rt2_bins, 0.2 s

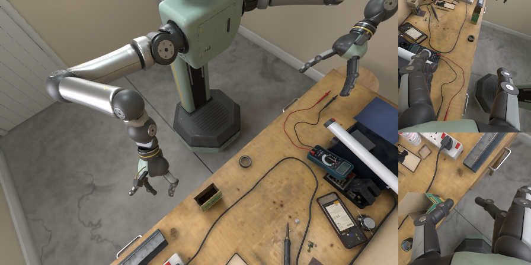R 469 -553 130, 47 -32 -82, -71 -69 -14, 41, tips 0 -31 145, 23 99 132, 0 28 147, -23 99 132. L 570 79 242, 8 -78 -62, -98 -18 10, 126, tips 0 76 145, 23 -74 147, 0 -74 147, -23 -74 147. Camera 673 -487 769, -40 23 -89, 64 76 -9

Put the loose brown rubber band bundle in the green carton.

0 133 128 126 128 131 123 171 128 128 128 128 128 128 128 128 128 128 128 128 128 128 128 128 128 128 0 128 128 128 128 128 128 128 128 128 128 128 128
